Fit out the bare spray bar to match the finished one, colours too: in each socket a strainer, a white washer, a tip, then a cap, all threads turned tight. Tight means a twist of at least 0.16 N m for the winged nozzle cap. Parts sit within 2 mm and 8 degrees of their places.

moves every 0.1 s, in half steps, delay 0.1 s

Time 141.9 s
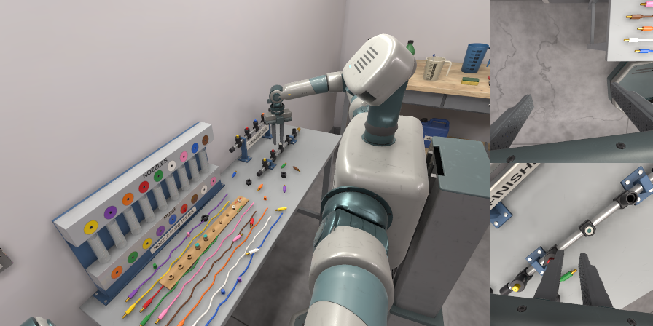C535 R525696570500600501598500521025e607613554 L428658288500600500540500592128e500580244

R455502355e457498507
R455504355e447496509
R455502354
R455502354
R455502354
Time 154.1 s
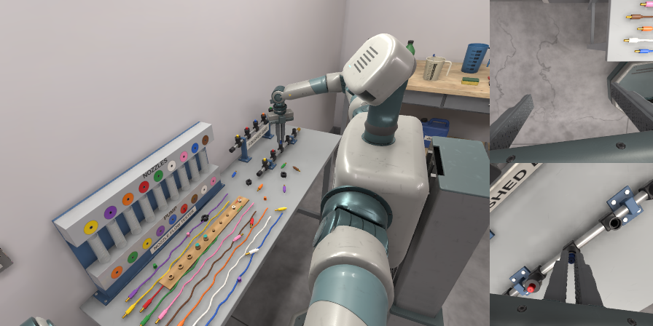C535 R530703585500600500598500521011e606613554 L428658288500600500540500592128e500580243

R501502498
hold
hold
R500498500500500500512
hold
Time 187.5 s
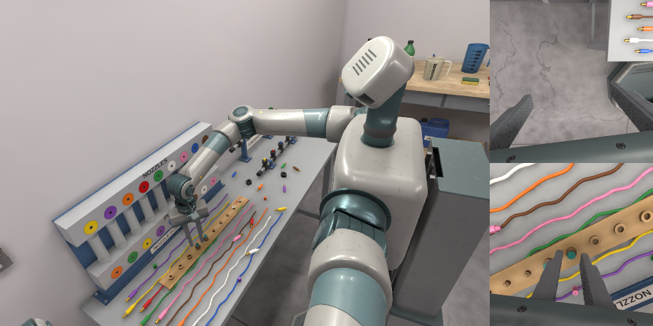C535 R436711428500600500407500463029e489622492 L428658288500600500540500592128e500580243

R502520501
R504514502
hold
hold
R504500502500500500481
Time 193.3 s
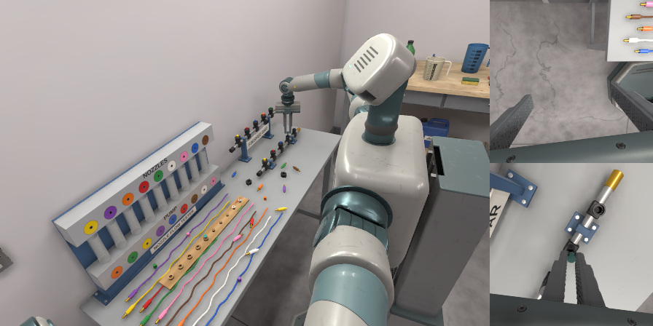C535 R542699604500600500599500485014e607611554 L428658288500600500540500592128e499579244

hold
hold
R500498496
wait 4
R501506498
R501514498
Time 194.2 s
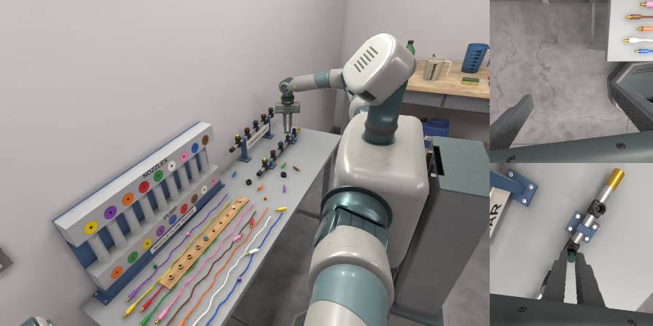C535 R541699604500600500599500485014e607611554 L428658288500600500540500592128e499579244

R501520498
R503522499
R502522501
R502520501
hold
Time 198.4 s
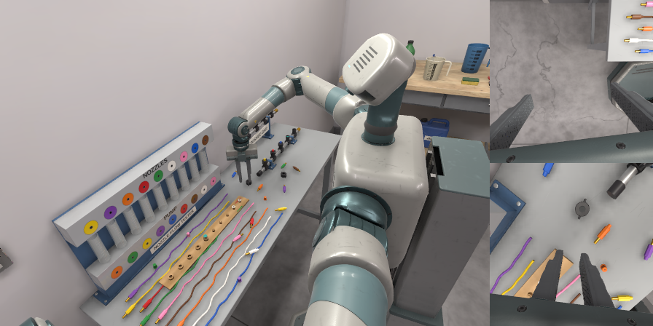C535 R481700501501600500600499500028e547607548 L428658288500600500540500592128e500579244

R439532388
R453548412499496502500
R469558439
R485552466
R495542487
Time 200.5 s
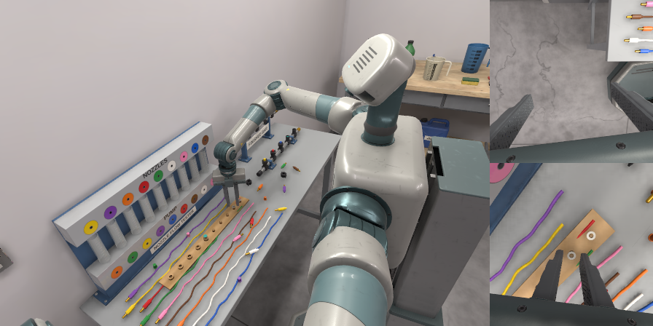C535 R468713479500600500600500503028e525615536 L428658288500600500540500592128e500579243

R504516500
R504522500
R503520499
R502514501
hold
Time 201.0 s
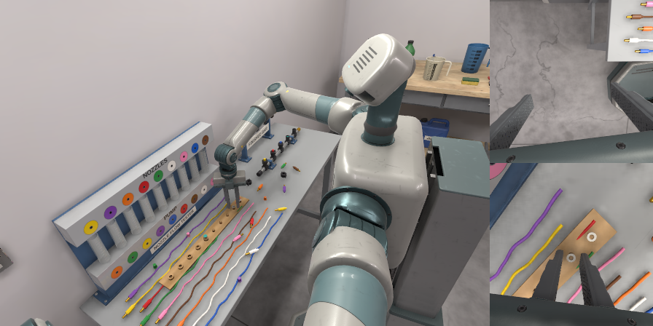C535 R469716479500600500600500503028e525617536 L428658288500600500540500592128e500579243

hold
hold
R502500501500500500482
hold
hold
hold
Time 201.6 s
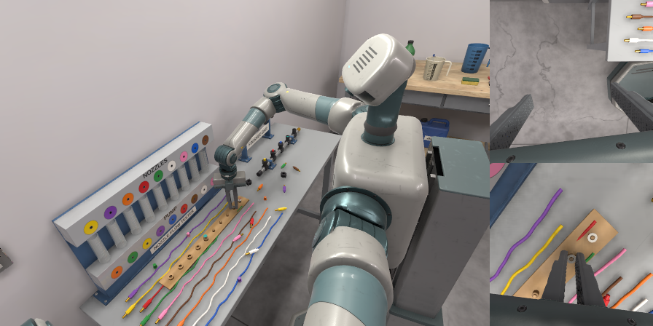C535 R468716479500600500600500503014e524618535 L428658288500600500540500592128e500579243

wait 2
R504484502
R504468502
R508444510
R518428524e526452521
R533424553
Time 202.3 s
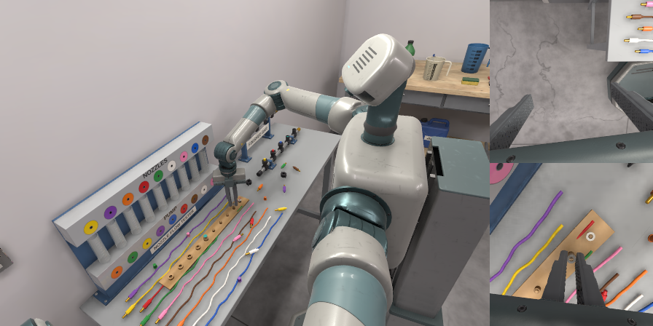C535 R469711480500600500600500503014e525616536 L427658288500600500540500592128e500579243

R549430580
R564448605
R572464620
R576478626e624484555
R577484628 Le496504500
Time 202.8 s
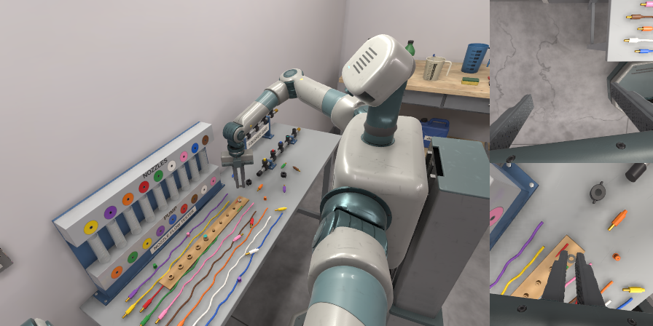C535 R480700499500600500600500503014e546608548 L428658288500600500540500592128e500579243

R577486628e623492539
R577490628e625496534
R577486628e624496527
R577488628e619498520 Le496502500
R579488629
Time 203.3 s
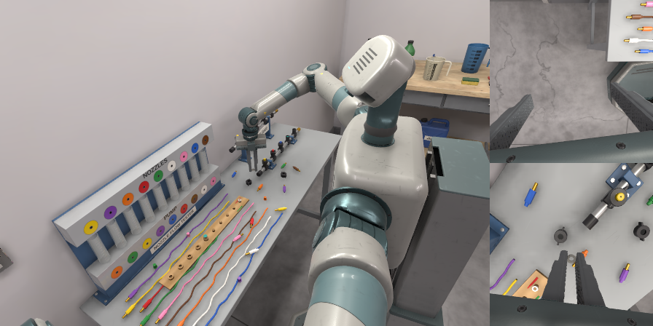C535 R495698524500600500600500503014e572607554 L428658288500600500540500592128e500580243

R577486628
R577488628
R577488628
R577488628
R577488628
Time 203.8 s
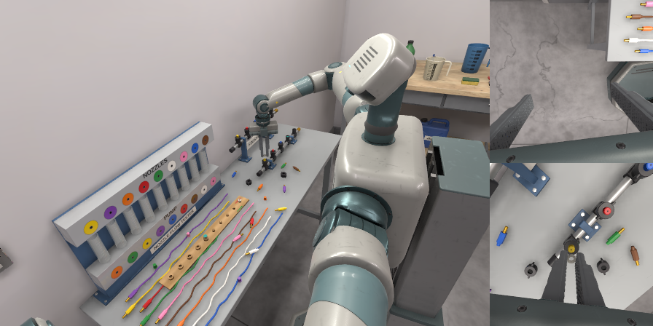C535 R510695549500600500600500503014e592608555 L428658288500600500540500592128e500580243

R577488628
R579488629
R579488629
R577486628
R577488628
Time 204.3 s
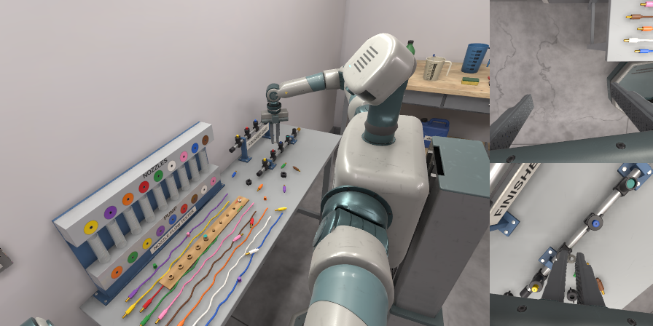C535 R523693572500600499600500503014e604609554 L428658288500600500540500592128e500580243

R577488628e522496495 Le497502501
R576496626
R572504620
R560522598
R545536574
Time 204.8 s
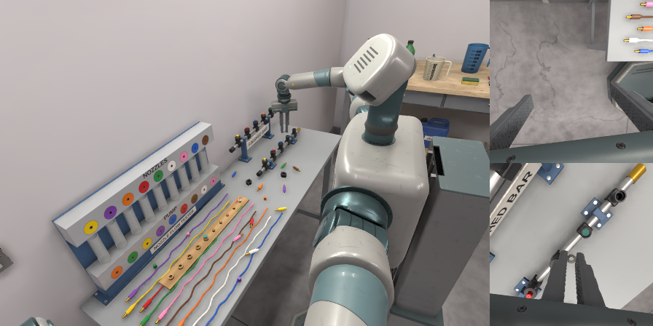C535 R537693597500600499600500503014e609610553 L428658288500600500540500592128e500580244

R528542544
R515538520
hold
R503512499
hold
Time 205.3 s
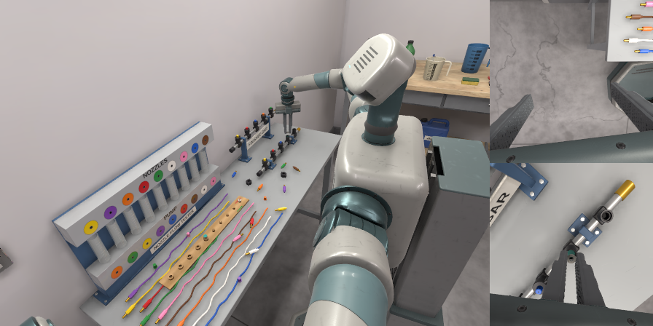C535 R542700604500600500600500503014e607611554 L428658288500600500540500592128e500580244

hold
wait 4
R499496497
R500496496
hold
hold
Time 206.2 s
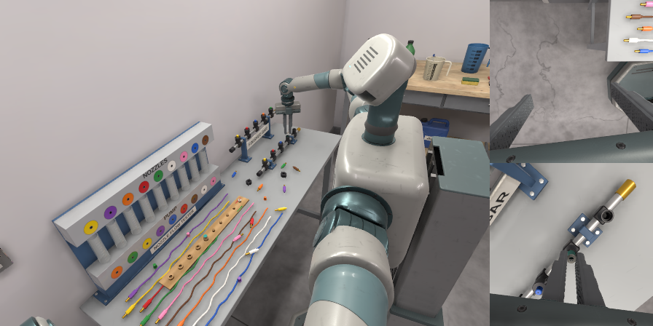C535 R542700604500600500600500503014e607611554 L428658288500600500540500592128e500580244

hold
R503506499
R502512501
R502518501
R500520500
R501520498
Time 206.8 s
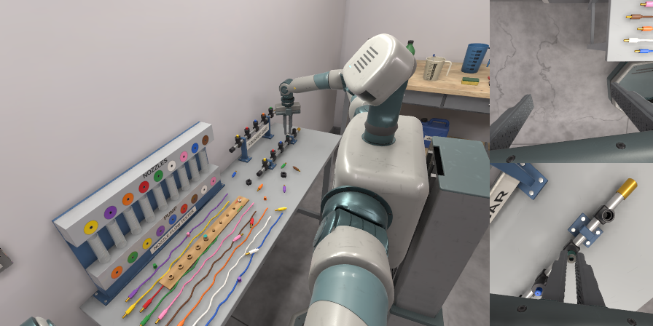C535 R542702604500600500600500503014e607611554 L428658288500600500540500592128e500580244

R501516498
R503510499
hold
hold
hold
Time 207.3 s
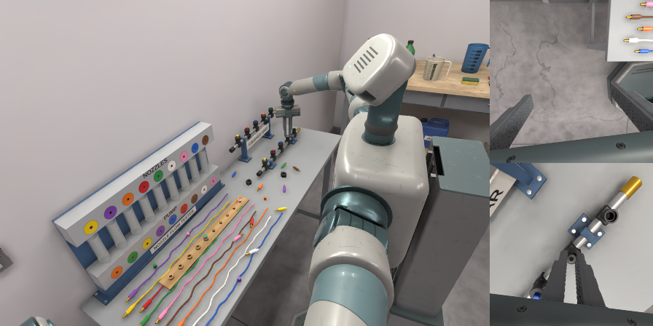C535 R541705604500600500600500503014e606612554 L428658288500600500540500592128e500580244

hold
hold
R503502499
hold
hold
R503502499500500500511
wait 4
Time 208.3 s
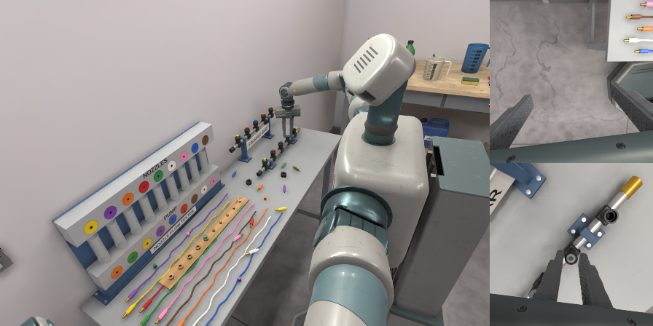C535 R542705604500600500600500503025e606612554 L428658288500600500540500592128e499580244

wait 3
R501496498
hold
hold
R499480497
R498464490
R489450466
R481448436
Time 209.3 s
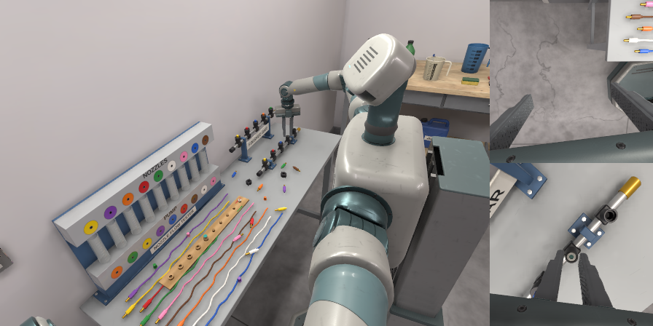C535 R541702603500600500600500503025e607612554 L428658288500600500540500592128e500580244

R469460404
R463476379
R457490365
R454500357
R453504355e488494503 Le497500501
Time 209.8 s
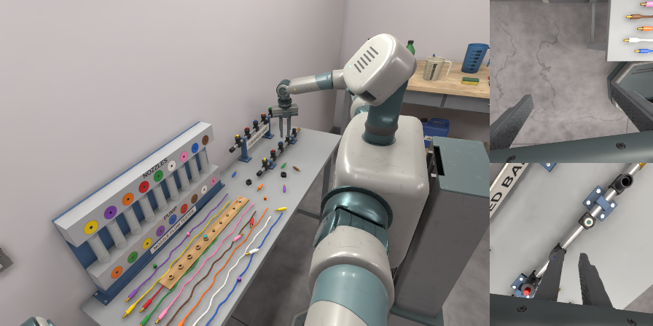C535 R535697586500600501600500503025e612611553 L428658288500600500540500592128e500580244

R454506353
R454506353
R454506353
R454508353
R453508355e434494509
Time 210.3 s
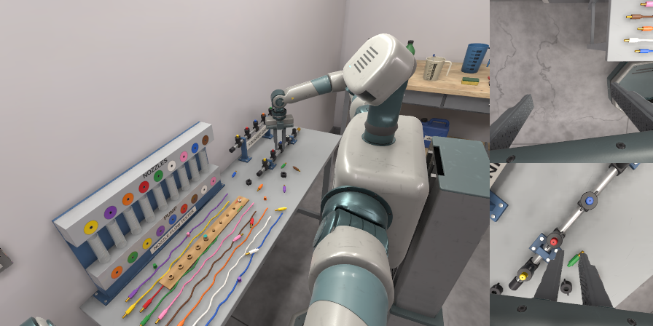C535 R525698555500600501600500503025e606610554 L428658288500600500540500592128e499579244

R453508355e425490509
R455508354e410492509
R455506354e398494506
R455506355e393494503
R455508355e379496499 Le497508501
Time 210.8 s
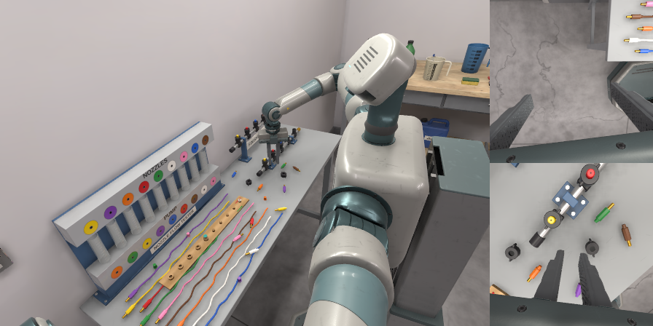C535 R516700530500600501600500503025e593609555 L428658288500600500540500592128e499579244

R455510355
R456518358
R459532366
R466548392
R478560424
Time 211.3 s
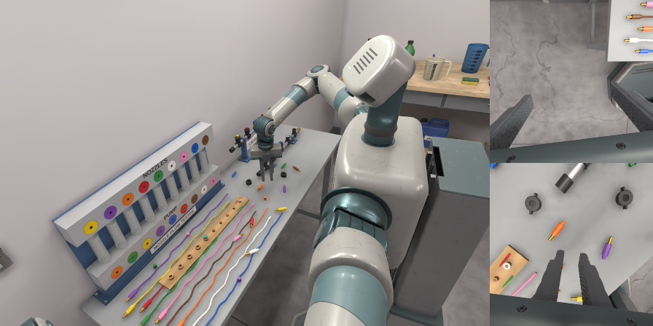C535 R506704500501600501600499503025e563611553 L428658288500600500540500592128e500580244

R489556457e447528486
R496546480
R501528494
hold
hold
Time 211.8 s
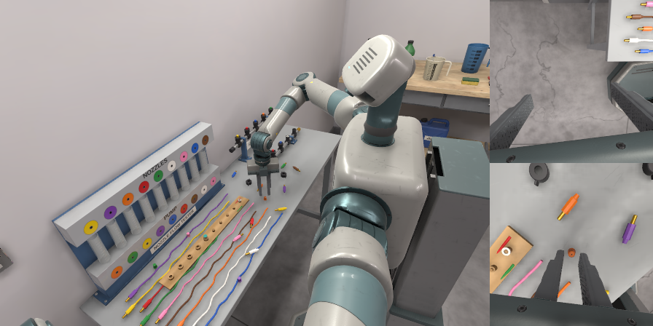C535 R503713492500600500600500503025e556615551 L428658288500600500540500592128e500579244

hold
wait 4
R503500503
hold
hold
R502498501
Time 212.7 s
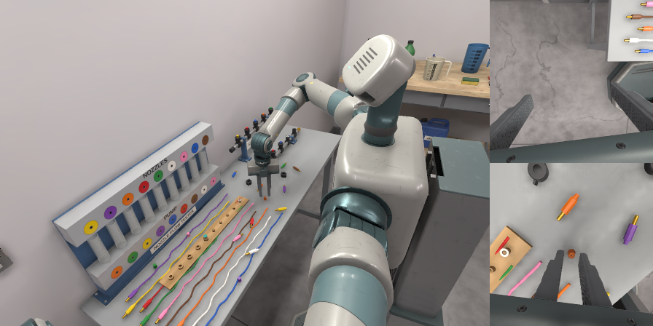C535 R503713493500600500600500503025e557615551 L428658288500600500540500592128e500580244

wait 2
R502506501
R502514501
R503522499
R503524499
R504524500
R504520502
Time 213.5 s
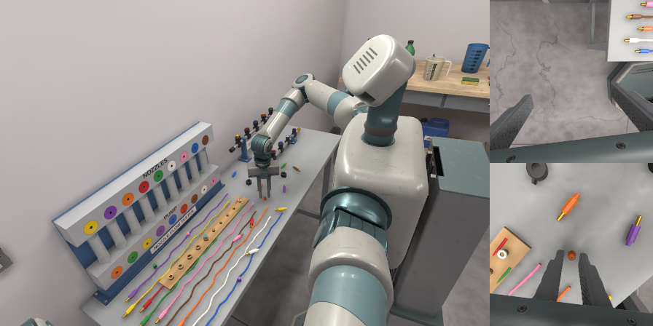C535 R503717492500600500600500503025e556618551 L428658288500600500540500592128e500580244

hold
hold
R502502501
R502500501500500500484
hold
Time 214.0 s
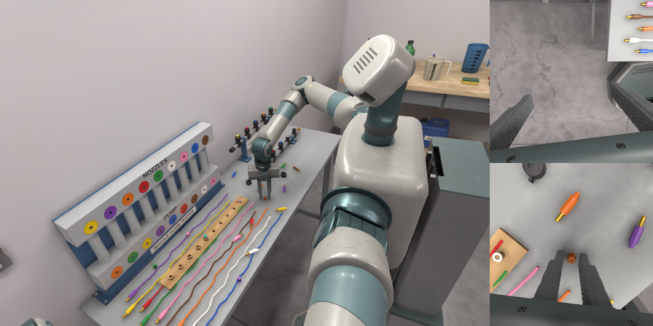C535 R503719493500600500600500503025e556619551 L428658288500600500540500592128e500580244

hold
hold
hold
R503500499500500500497
R503500499500500500506
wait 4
R504486502
R503472503
R506452511
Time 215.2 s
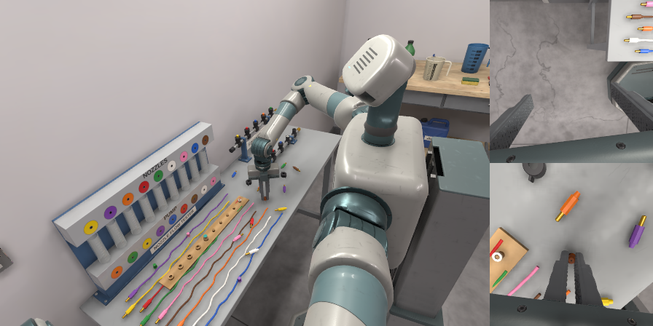C535 R503719492500600500600500503011e556618551 L428658288500600500540500592128e500580244

R511438525
R521434554
R531440585e594460521 Le496502500
R541454612e616470521
R545466627e625476516
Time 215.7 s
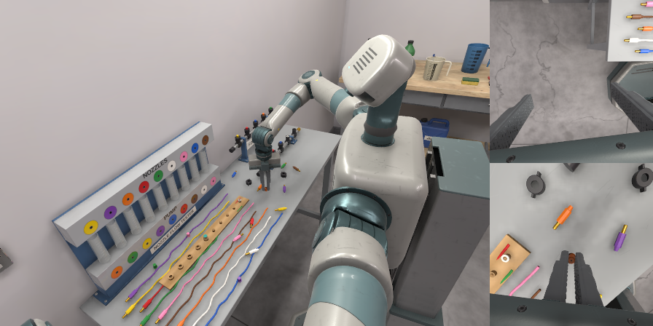C535 R506707501500600500600500503011e570611554 L428658288500600500540500592128e500579244

R547476632e622490513
R548482635e617494504
R548482635e606498500
R550484635e599498495
R550484635
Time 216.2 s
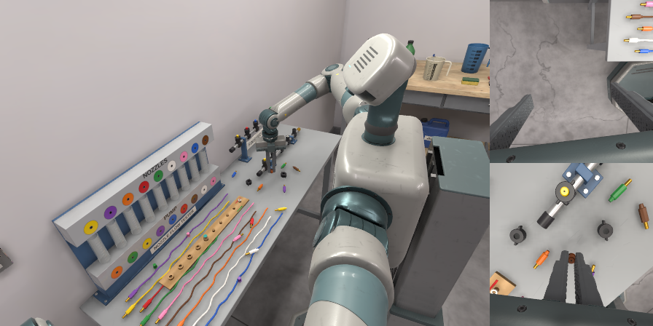C535 R515703527500600500600500503011e593610555 L428658288500600500540500592128e500579244

R550484635
R548484635
R548484635
R548484635
R550482635
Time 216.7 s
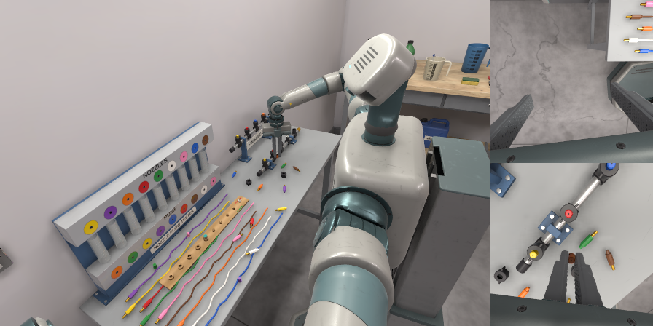C535 R523700551500600499600500503011e605610554 L428658288500600500540500592128e500580244

R549482633
R550484634
R549484633
R550484635
R547486632e489494504
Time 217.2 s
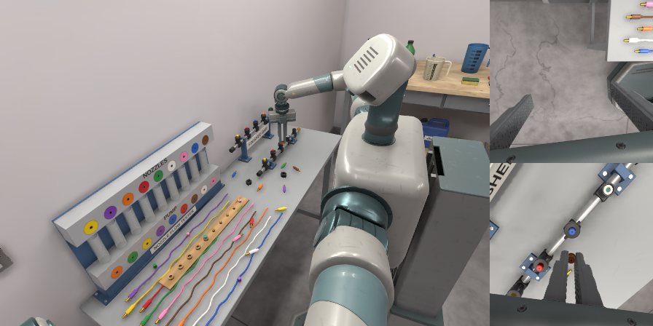C535 R533697580500600499600500503011e612611553 L428658288500600500540500592128e500580244

R545490627e480492504
R538502608e474494508
R531512585e475500506
R521520554e478504505
R511522529e485504504
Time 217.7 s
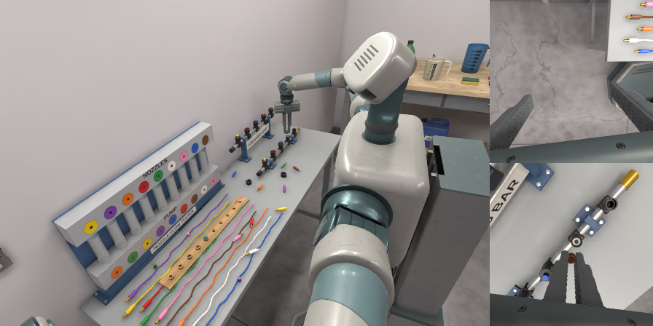C535 R541697602500600499600500503011e608610554 L428658288500600500540500592128e499579244

R506518511e490504502
Re495502502
hold
hold
hold
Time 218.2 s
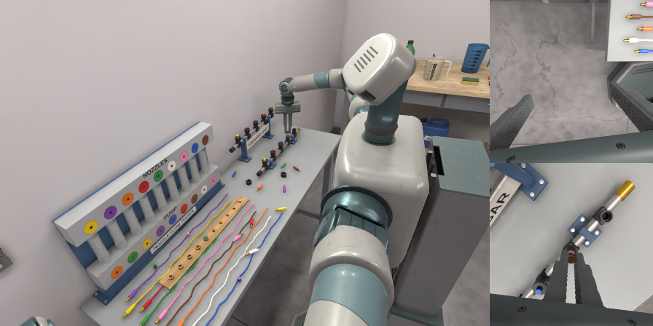C535 R542700604500600500600500503011e607611554 L428658288500600500540500592128e500579244

hold
hold
hold
R502496496
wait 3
R501508498
R501516498
R501522498
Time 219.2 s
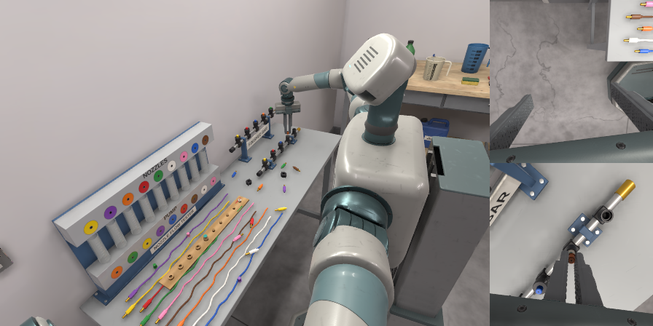C535 R542700604500600500600500503011e607611554 L428658288500600500540500592128e499579244

R501522498
hold
hold
hold
hold
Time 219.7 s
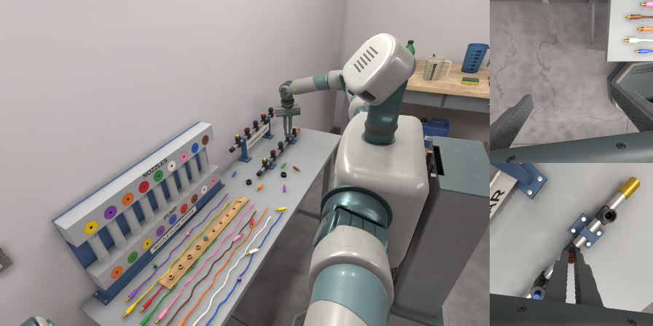C535 R542704604500600500600500503011e606612554 L428658288500600500540500592128e499579244

R501500498500500500512
hold
hold
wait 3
R503484499
R501470498
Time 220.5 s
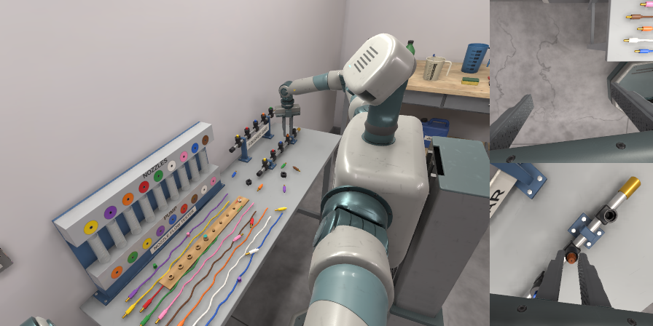C535 R541704604501600500600499503023e606612554 L428658288500600500540500592128e499579244

R492458485
R480456467
R461464438
R443474414500500500504
R427486391e481490502 Le497502501
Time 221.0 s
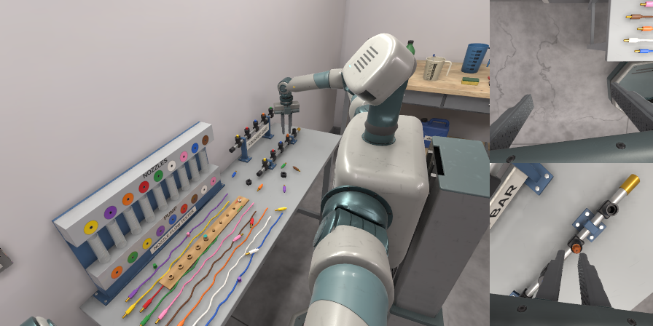C535 R539698600500600500600500503023e608611554 L428658288500600500540500592128e499579244

R420494379500502500508e471488504
R417498375
R416500373497502501504
R416502373
R414502372497502501503
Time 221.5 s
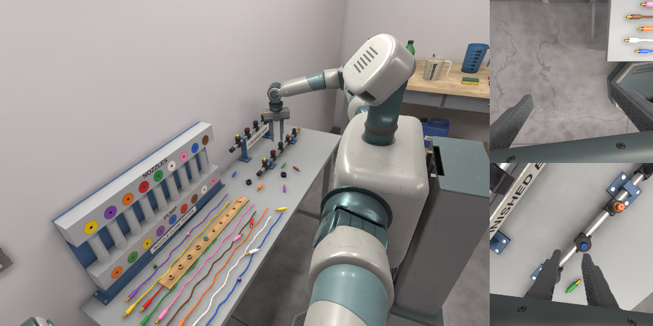C535 R521696575501600501600499502035e600609555 L428658288500600500540500592128e500579244

R414502372e422492506
R414502372499502502504e412488503
R416502373
R416502373500502500503
R416504373
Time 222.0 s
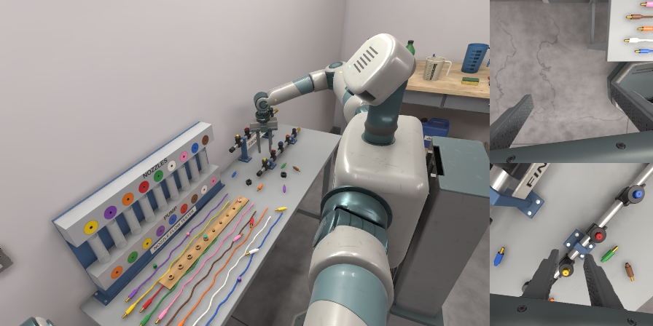C535 R504697551500600501600500501045e584607556 L428658288500600500540500592128e500579244

R418510374e386494489
R422528382e386502485
R431548393e394512482
R448568421e411528483
R467576447497502501500e436532486
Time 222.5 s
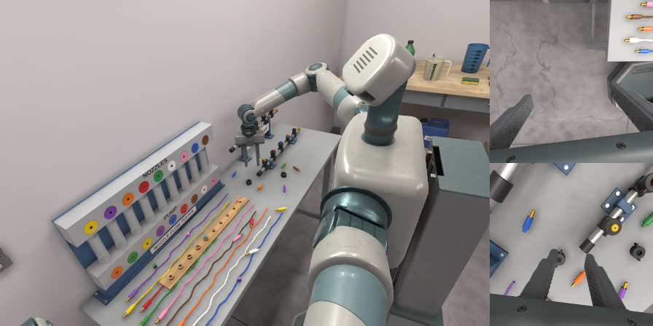C535 R488702528501600501600499500045e563608553 L428658288500600500540500592128e500580244

R485566475
R496552489
R500530496499500502500
hold
hold
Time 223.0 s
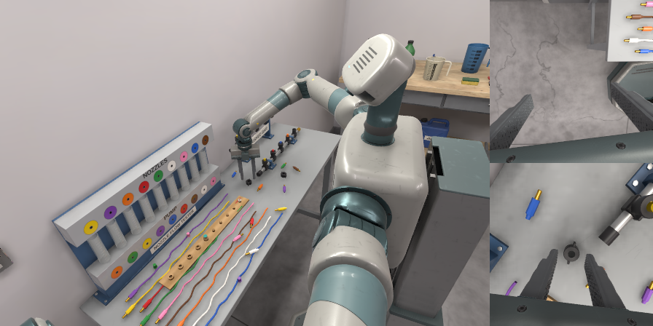C535 R485713523501600500600499499045e558612552 L428658288500600500540500592128e500579244

R502500501
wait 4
R504498502
hold
hold
hold
R502508501
R502516501
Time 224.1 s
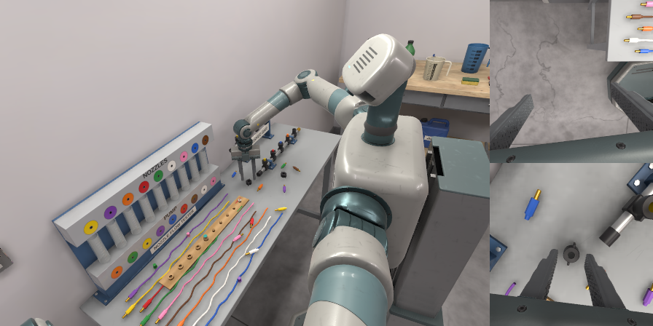C535 R485713523500600500600500499045e558612552 L428658288500600500540500592128e500579244

R502522501
R502524501
R504522502
R504520502
hold
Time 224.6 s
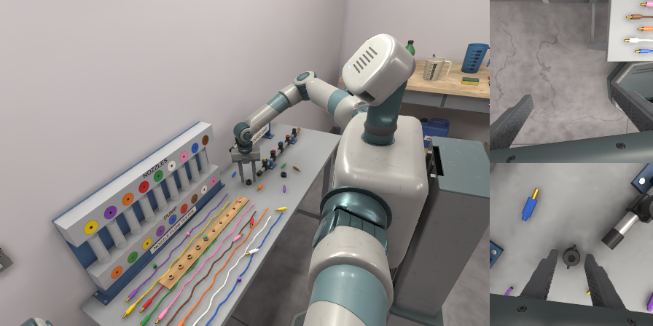C535 R485718523501600500600499499045e557615551 L428658288500600500540500592128e500579244

hold
hold
R503500499500500500473
hold
hold
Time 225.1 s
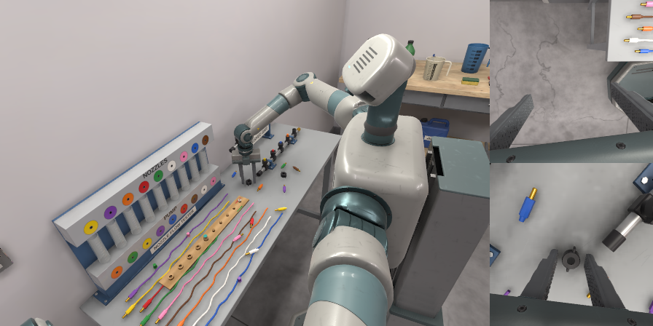C535 R485719523501600500600499499028e557615551 L428658288500600500540500592128e500579244

hold
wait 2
R502484501
R502468501
R505442504
R510422511
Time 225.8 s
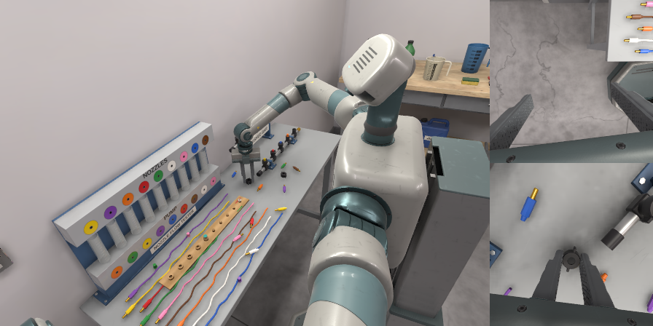C535 R485715523500600500600500499028e558614552 L428658288500600500540500592128e500579244

R525406531500502500500
R541402554500506500500
R559418582500510500500e587466516
R575440601500512500500e599478515
R583464616500514500500e607488512
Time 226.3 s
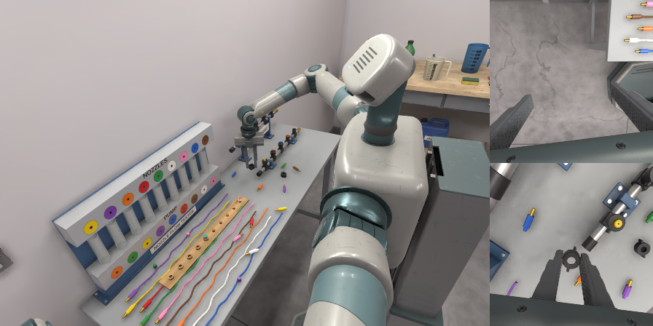C535 R493699534500600500600500495028e572607555 L428658288500600500540500592128e500579244

R587478622500516500500
R588486625500518500500
R590488625501518498500
R590488625501520498500
R590488625501520498500
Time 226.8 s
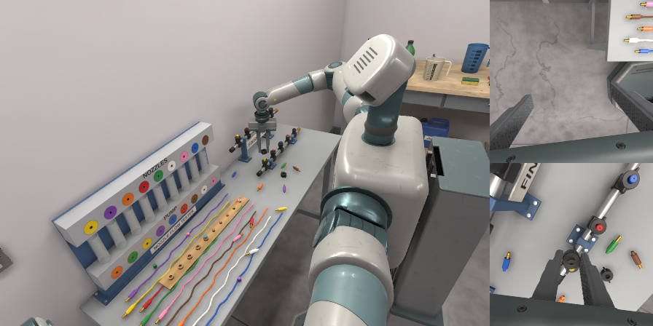C535 R508696556500600499599500485028e589607556 L428658288500600500540500592128e500579244

R590490625502520501500
R592490624502518501500e561502491
R592490624502518501500
R590488625503518499500
R589492623501516498500
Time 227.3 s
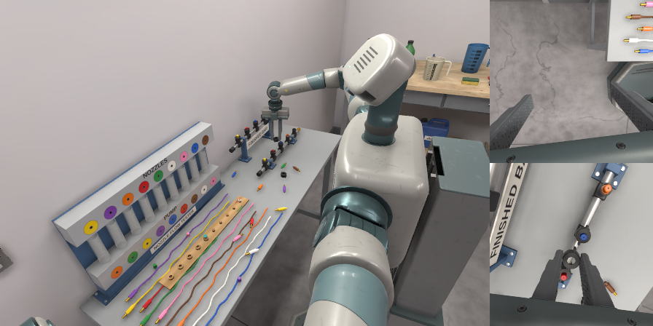C535 R527694583500600499596500471028e605609554 L428658288500600500540500592128e500579244

R586496619501514498500
R575506605501512498500
R562514584
R542522557502506501500
R523524531
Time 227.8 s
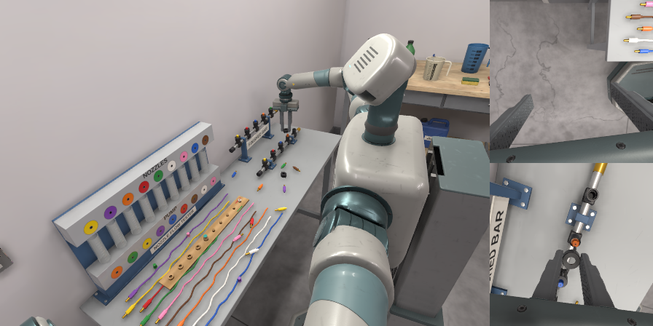C535 R541695603500600499593499464028e607610554 L428658288500600500540500592128e500579244

R510518511
hold
R503504499
R503500499
hold
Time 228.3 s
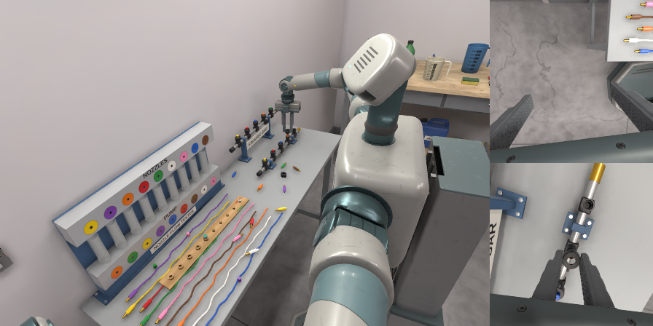C535 R542698604500600500593500463028e607611554 L428658288500600500540500592128e500579244

hold
hold
hold
hold
R500498496
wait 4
